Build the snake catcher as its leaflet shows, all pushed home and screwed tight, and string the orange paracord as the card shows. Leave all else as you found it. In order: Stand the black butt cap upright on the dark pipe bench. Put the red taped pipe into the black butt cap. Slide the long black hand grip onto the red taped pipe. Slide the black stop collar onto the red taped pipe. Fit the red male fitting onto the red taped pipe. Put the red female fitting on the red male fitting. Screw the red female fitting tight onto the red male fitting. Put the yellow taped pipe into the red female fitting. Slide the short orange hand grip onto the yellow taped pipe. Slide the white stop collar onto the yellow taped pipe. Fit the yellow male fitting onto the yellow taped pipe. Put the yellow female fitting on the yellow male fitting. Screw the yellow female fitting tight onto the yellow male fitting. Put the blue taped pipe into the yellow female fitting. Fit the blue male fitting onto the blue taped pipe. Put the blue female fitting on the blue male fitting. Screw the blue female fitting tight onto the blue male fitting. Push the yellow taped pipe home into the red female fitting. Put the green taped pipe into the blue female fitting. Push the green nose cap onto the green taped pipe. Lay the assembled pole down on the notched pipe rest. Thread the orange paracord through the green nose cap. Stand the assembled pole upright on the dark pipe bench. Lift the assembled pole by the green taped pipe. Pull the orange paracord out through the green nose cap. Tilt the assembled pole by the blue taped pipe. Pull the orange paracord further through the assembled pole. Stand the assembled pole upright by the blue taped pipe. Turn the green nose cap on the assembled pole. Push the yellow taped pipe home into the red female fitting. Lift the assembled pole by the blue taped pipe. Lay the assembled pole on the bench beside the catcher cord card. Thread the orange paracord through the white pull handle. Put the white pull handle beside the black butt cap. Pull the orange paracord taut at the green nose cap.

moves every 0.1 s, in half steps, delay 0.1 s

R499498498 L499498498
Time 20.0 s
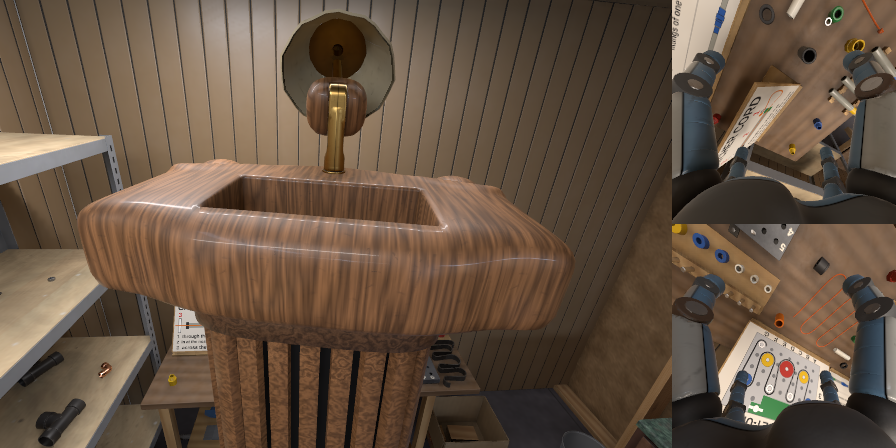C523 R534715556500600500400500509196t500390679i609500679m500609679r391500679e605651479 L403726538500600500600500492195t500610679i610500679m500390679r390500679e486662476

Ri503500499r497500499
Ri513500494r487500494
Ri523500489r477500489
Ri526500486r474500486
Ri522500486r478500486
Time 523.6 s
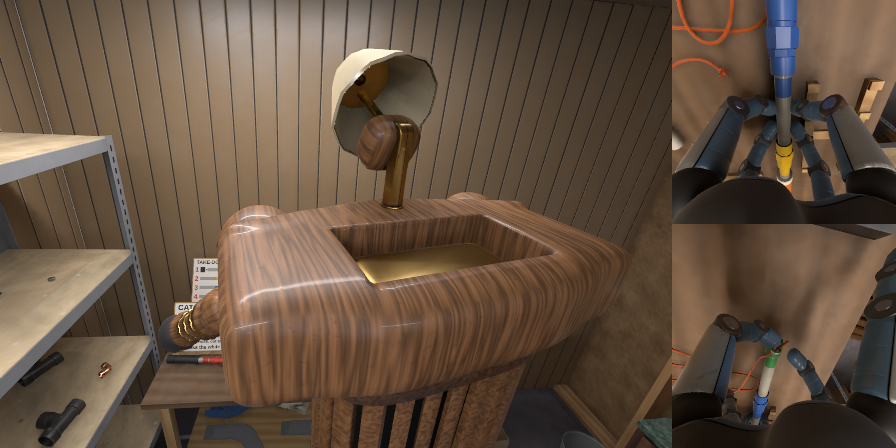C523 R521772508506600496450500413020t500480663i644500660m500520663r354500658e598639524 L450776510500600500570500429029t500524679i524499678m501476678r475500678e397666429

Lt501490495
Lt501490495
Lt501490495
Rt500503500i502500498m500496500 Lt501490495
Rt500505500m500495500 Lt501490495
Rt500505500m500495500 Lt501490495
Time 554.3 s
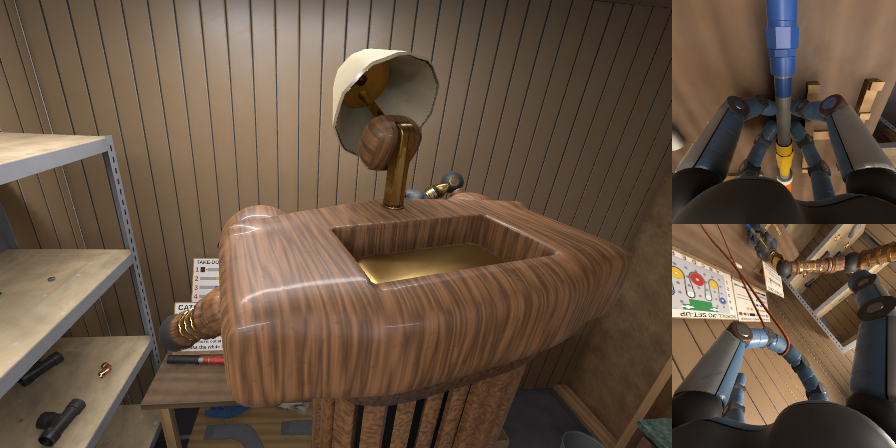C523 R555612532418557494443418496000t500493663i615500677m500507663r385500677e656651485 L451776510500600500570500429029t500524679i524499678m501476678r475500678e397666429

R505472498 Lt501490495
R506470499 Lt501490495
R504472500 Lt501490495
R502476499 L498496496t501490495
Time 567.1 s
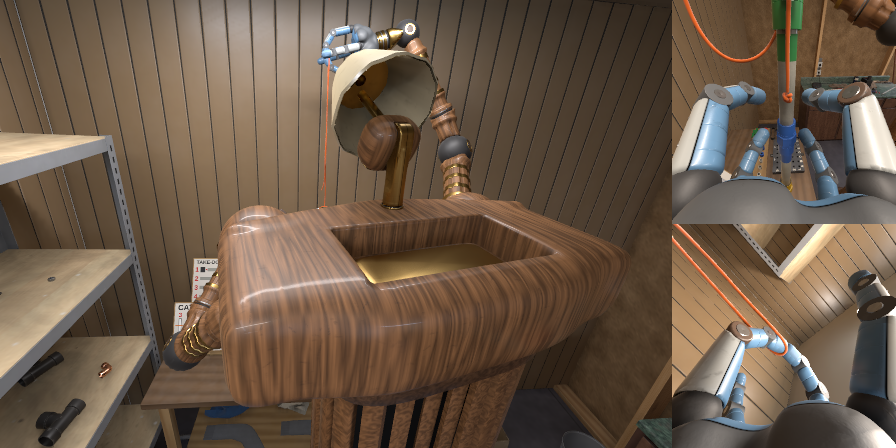C523 R489476540405531490469405497000t500493663i615500677m500507663r385500677e604542519 L493628516600501504504430429076t500547679i548500679m500452679r453500679e401674422

L501432497
L501448497
L500468496e488480512
L500484496e492490506
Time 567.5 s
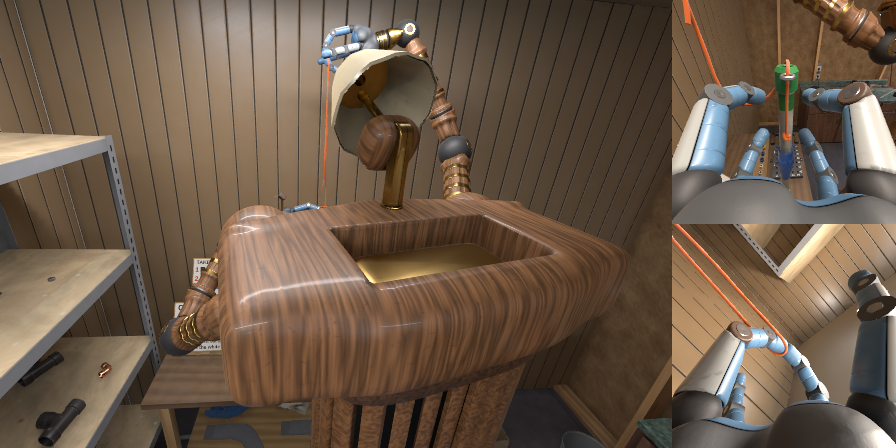C523 R489476540405531490469405497000t500493663i615500677m500507663r385500677e604542519 L493614516600501504504429429076t500547679i548500679m500452679r453500679e397668428

Le500498504
hold
hold
hold
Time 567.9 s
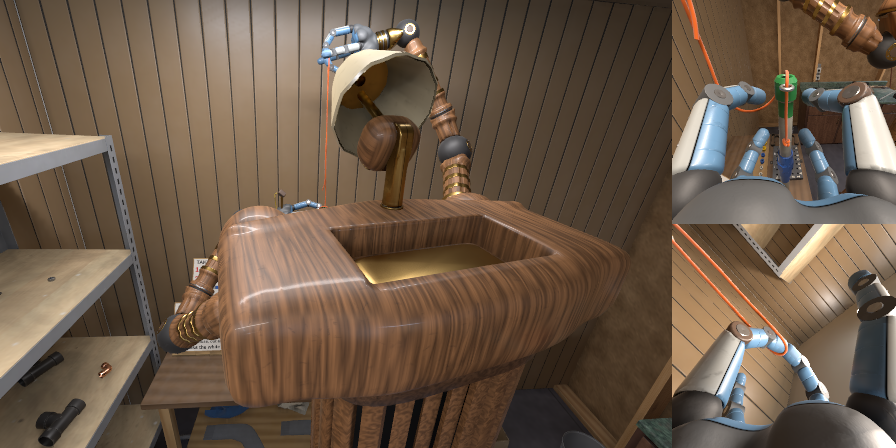C523 R489476540405531490469405497000t500493663i615500677m500507663r385500677e604542519 L493612516600500505503430429076t500547679i548500679m500452679r453500679e396666428

hold
hold
hold
hold
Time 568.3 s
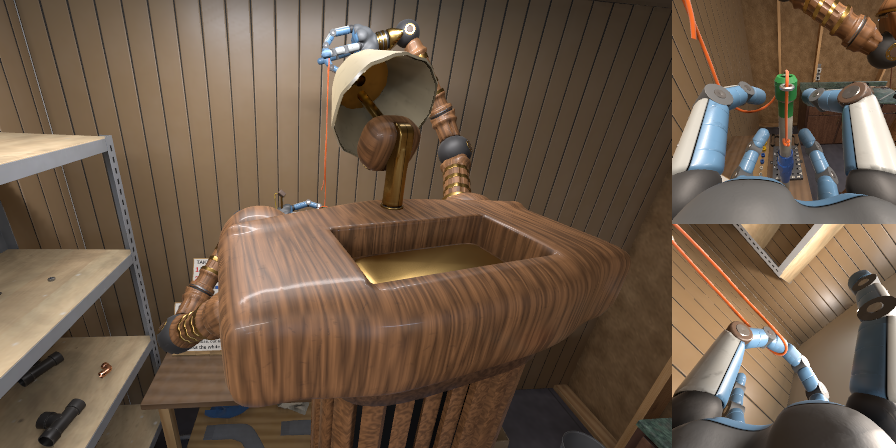C523 R489476540405531490469405497000t500493663i615500677m500507663r385500677e604542519 L493612516600500505503430429076t500547679i548500679m500452679r453500679e396667428

hold
hold
hold
hold
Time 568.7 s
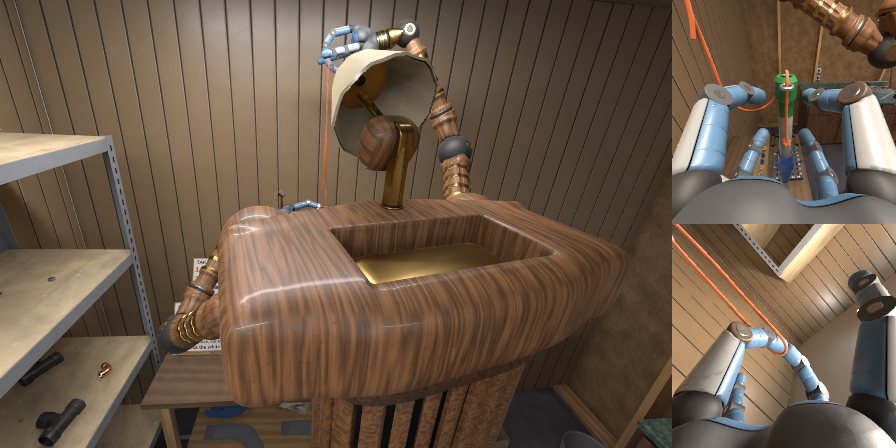C523 R489476540405531490469405497000t500493663i615500677m500507663r385500677e604542519 L493612516600500505503430429076t500547679i548500679m500452679r453500679e396667428

hold
hold
hold
hold
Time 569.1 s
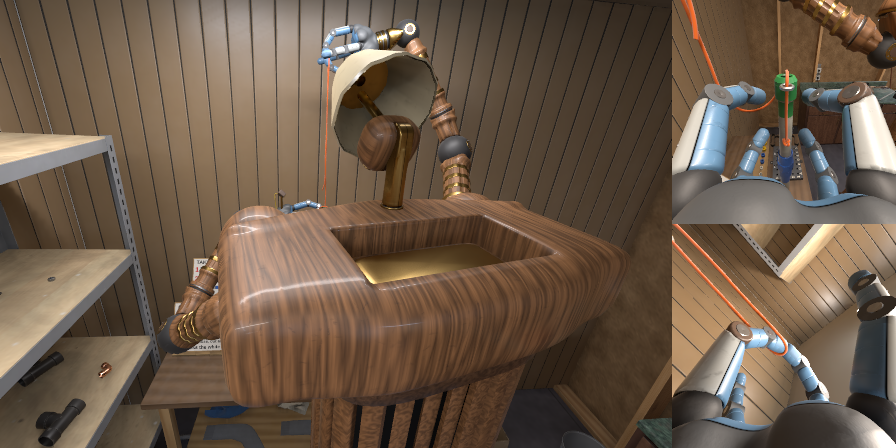C523 R489476540405531490469405497000t500493663i615500677m500507663r385500677e604542519 L493612516600500505503430429076t500547679i548500679m500452679r453500679e396667428

hold
hold
hold
L502500495t500496500i496500500m500504500r504500500
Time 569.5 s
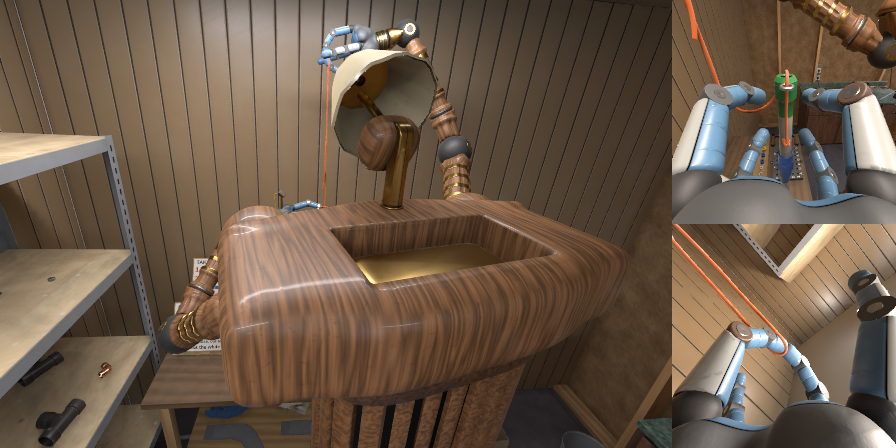C523 R489476540405531490469405497000t500493663i615500677m500507663r385500677e604542519 L493612516600500505503430429076t500547679i548500679m500452679r453500679e396667428

Lt500495500i495500500m500505500r505500500
L502498495t500495500i495500500m500505500
Lt500495500i494500500m500505500r505500500
Lt500495500i495500500m500505500r505500500
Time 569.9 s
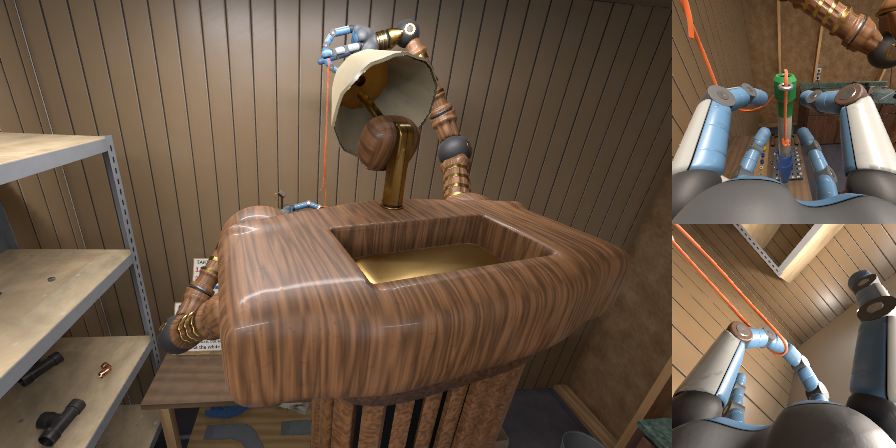C523 R489476540405531490469405497000t500493663i615500677m500507663r385500677e604542519 L493612516600500505503430429067t500543679i544500679m500456679r457500679e396667428

Lt500495500i495500500m500505500r505500500
Lt500495500i494500500m500506500r505500500
Lt500495500i494500500m500506500r505500500
Lt500495500i494500500m500506500r505500500
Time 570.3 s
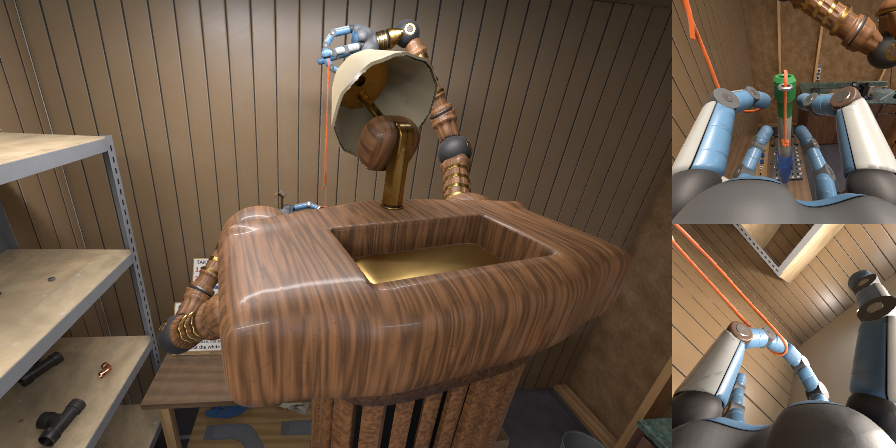C523 R489476540405531490469405497000t500493663i615500677m500507663r385500677e604542519 L493612516600500505503430429055t500537679i538500679m500462679r462500679e396667428

Lt500495500i494500500m500506500r505500500
Lt500495500i494500500m500506500r505500500
Lt500495500i494500500m500506500r505500500
Lt500495500i494500500m500506500r505500500
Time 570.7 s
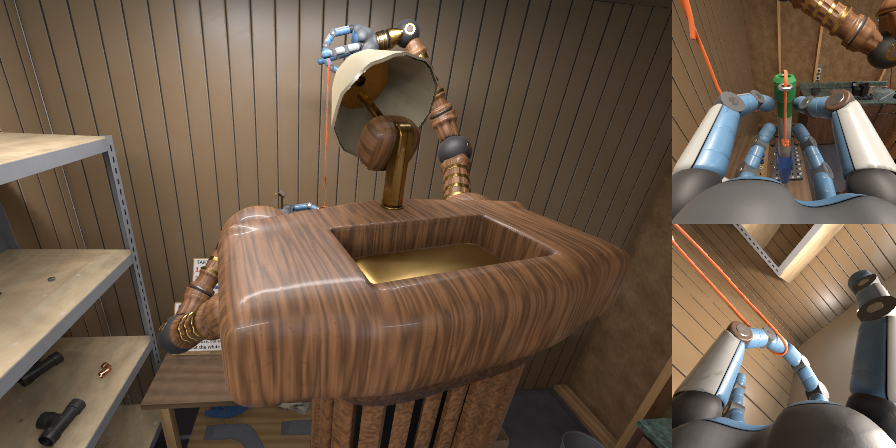C523 R489476540405531490469405497000t500493663i615500677m500507663r385500677e604542519 L493612516600500505503430429042t500531679i531500679m500469679r468500679e396667428

Lt500495500i494500500m500506500r505500500
Lt500499500i494500499m500506499r505500500
Lt500501500i499500499m500501499r505500500
Lt500496498i494500497m499505497r504500498
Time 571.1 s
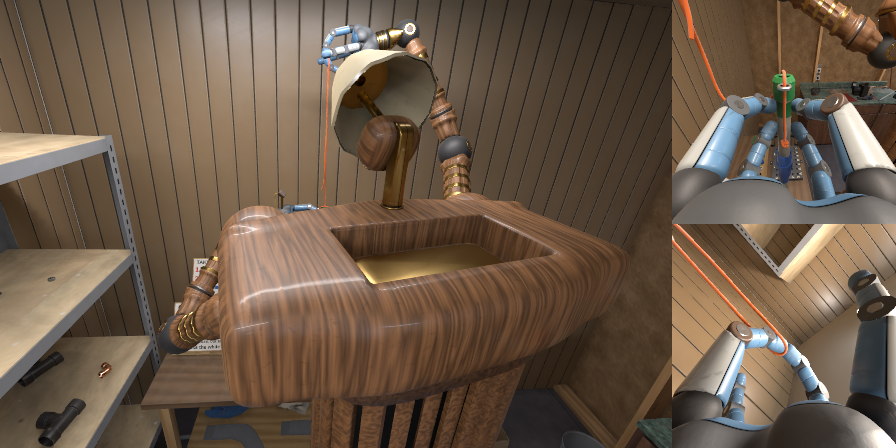C523 R489476540405531490469405497000t500493663i615500677m500507663r385500677e604542519 L493612516600500505503430429033t500527680i526500680m501474680r472500680e396667428

Lt500492496i490501495m499509495r508499495
Lt500489495i485501493m499515493r512499493
Li485501493r512499494
hold
